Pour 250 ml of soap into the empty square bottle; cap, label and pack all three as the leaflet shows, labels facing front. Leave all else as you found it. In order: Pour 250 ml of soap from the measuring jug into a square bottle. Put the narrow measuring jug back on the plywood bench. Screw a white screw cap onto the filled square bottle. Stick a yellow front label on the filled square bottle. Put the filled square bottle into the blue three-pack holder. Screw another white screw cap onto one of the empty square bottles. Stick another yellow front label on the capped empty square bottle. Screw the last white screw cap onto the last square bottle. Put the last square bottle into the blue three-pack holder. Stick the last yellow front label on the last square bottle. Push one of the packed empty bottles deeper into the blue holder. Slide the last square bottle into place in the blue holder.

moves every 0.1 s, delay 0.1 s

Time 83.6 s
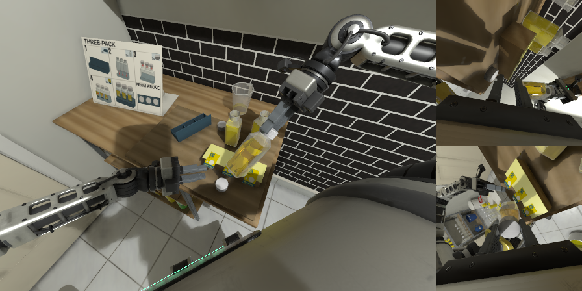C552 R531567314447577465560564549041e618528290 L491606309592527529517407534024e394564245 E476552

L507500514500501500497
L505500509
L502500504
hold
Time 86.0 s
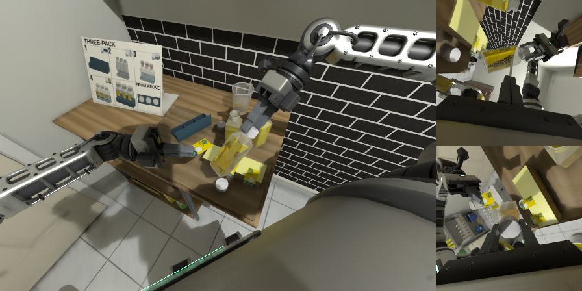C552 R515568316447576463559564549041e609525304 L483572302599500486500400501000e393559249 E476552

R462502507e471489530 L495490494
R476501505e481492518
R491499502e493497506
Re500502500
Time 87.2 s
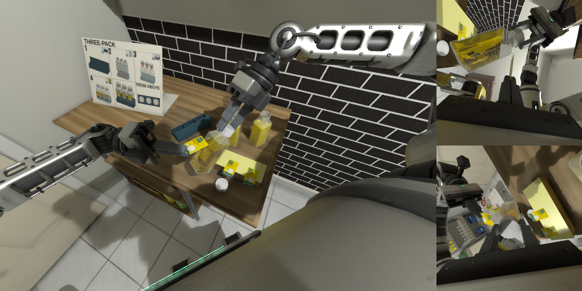C552 R505569318447576464559564549041e601522312 L482570301598497481497400498000e393558249 E476552

hold
L506507504
L512514507
L513517507
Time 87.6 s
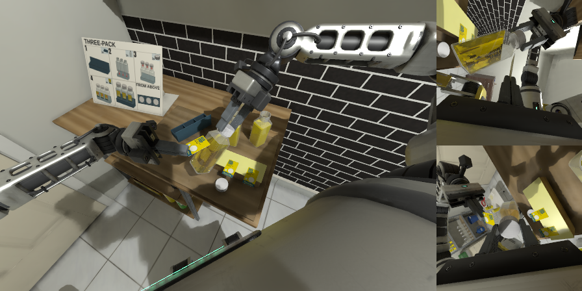C552 R505569318447576464559564549041e601522312 L484572303598497481497400498000e396560251 E476552

L509516505
L506515504
L505514504500499501500
L503509502
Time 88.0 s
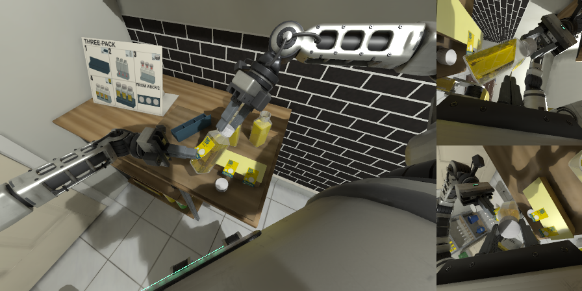C552 R505569318447576464559564549041e601522312 L487578304598497481497400498000e399563253 E476552

hold
L499501500
hold
hold
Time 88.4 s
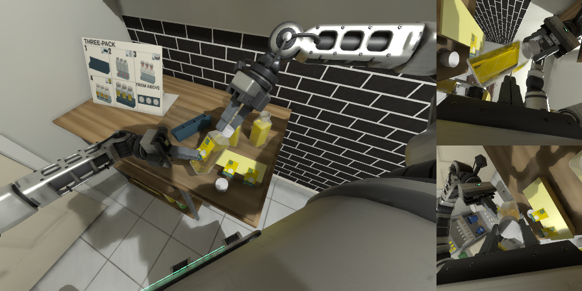C552 R504569318447577464559564549041e601522312 L488580305598498481497400498000e400564254 E476552

L500500500500500500512
hold
R500498500499500501500
hold
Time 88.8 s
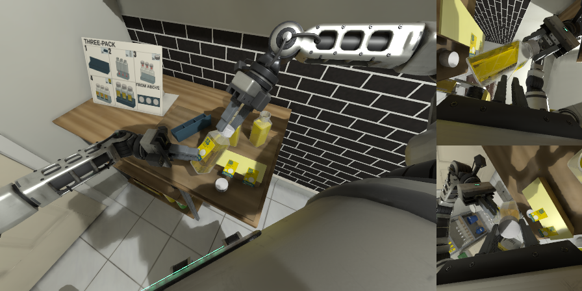C552 R505570318447577464560564549041e601522312 L488579305598497481497400498012e400564254 E476552

L499502500
L496504498
L493508495
L491509494
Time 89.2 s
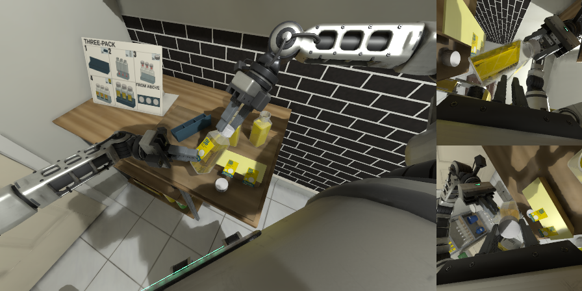C552 R505569318447577464559564549041e601522312 L486581304598497481497400498012e399564253 E476552

L492508494
R500499500 L495504497
hold
hold
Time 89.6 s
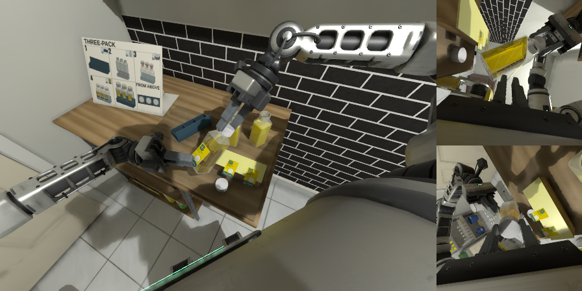C552 R505569318447576464559564549041e601522312 L484583302598497481497400498012e398565251 E476552

hold
L500500500500500500488
hold
hold
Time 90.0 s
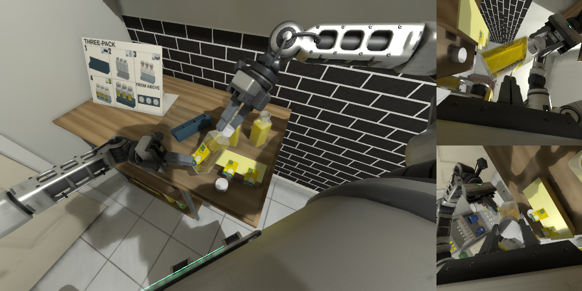C552 R505569318447576464559564549041e601522312 L484583302598498481497400498000e398565251 E476552

hold
hold
hold
L500496499
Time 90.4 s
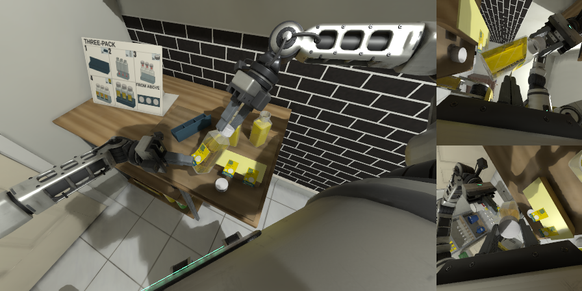C552 R505569318447576464559564549041e601522312 L484583302598498481497400498000e398565251 E476552

L499488499
L498482499
L498479499
L498478498
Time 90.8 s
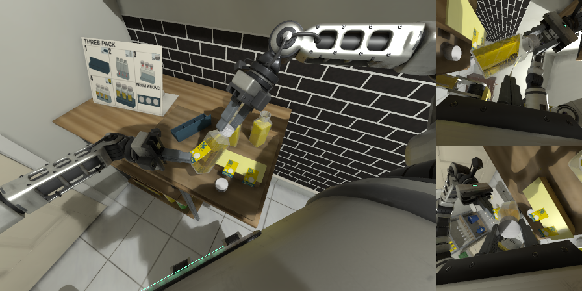C552 R505569318447576464559564549041e601522312 L484577302598498481497400498000e396562250 E476552

L497479498
L498484499
L499492500
hold
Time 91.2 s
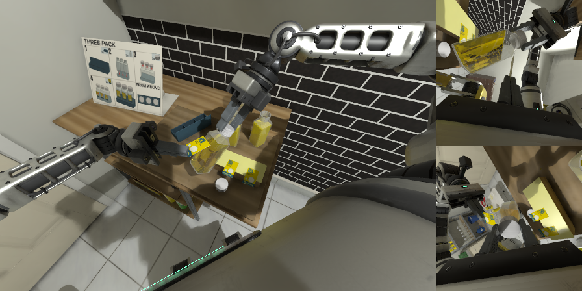C552 R505569318447576464559564549041e601522312 L483570301598498481497400498000e394559250 E476552

hold
hold
L506507503
L510513506
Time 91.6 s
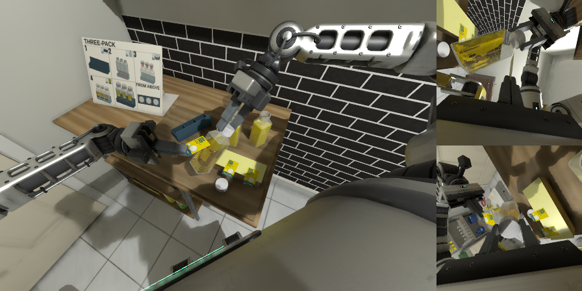C552 R505569318447576464559564549041e601522312 L484571302598498481497400498000e395560250 E476552

L510516506
L507515504
L506515503
L505513504
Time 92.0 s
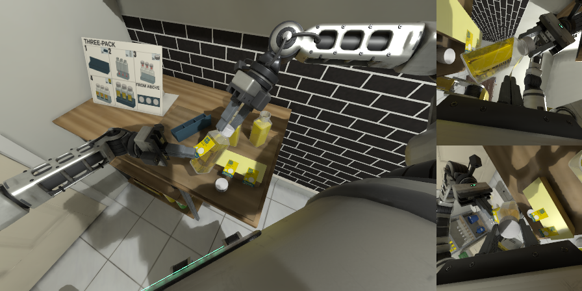C552 R505569318447576464559564549041e601522312 L487578304598497481497400498000e399563253 E476552

L504508502
hold
L500501500
hold
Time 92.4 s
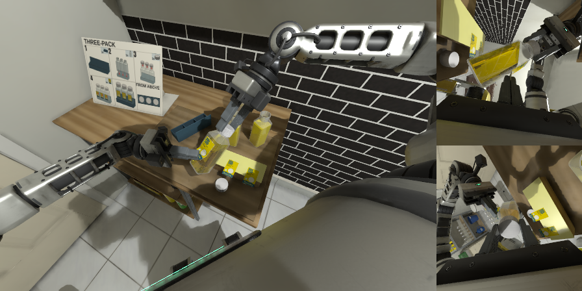C552 R505569318447577464559564549041e601522312 L488580305598497481497400498000e400564253 E476552

hold
hold
hold
hold
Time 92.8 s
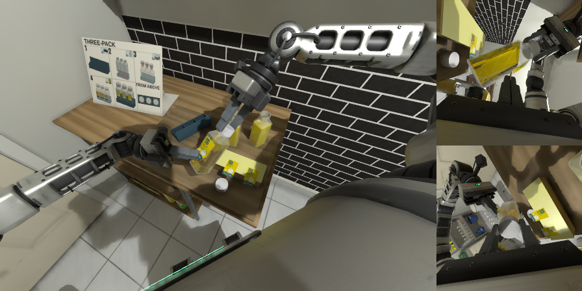C552 R505569318447577464559564549041e601522312 L488580305598497481497400498000e400564253 E476552

hold
hold
hold
hold
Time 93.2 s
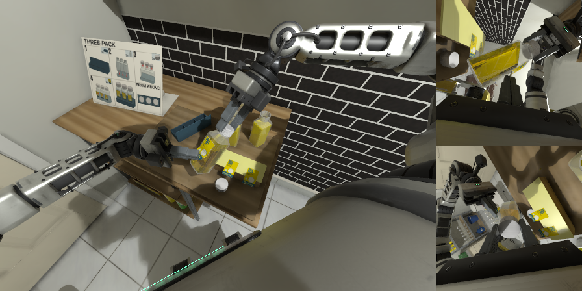C552 R505569318447577464559564549041e601522312 L488580305598497481497400498000e400564253 E476552

L500501500500500500512
hold
hold
hold
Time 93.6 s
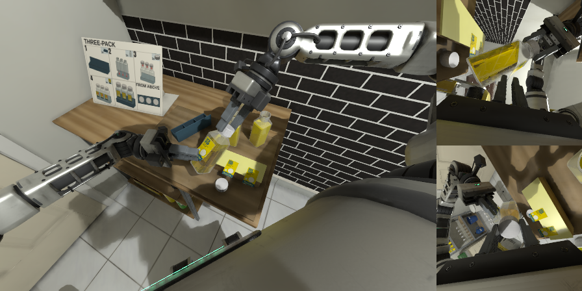C552 R505570318447577464560563549041e601522312 L488580305598497481497400498012e400564253 E476552

L499501499
L496504497
L493508495e496499496
L492509494
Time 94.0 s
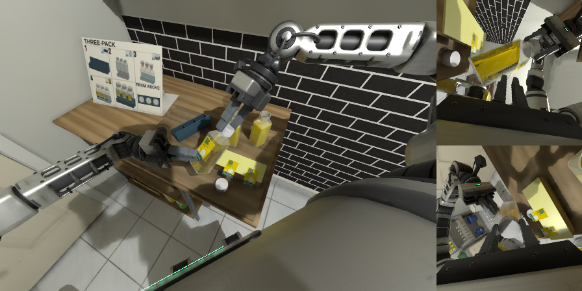C552 R505569318447577464559564549041e601522312 L487581304598497481497400498012e400565253 E476552

L492508495
L495505496
hold
hold
